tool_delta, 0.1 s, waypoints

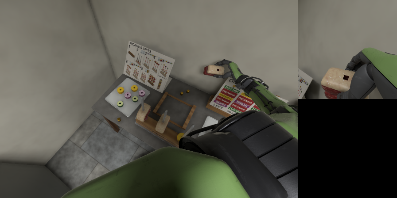R 404 589 537, -56 66 51, 13 -54 83, 48, tips 15 13 125, 21 76 126, 4 76 125, -13 76 121. Base. Camera 955, 0 87 50, 100 0 0

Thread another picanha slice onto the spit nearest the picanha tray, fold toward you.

R515544586482492525485t502514499i500492499m500496499r500499500 B501500500
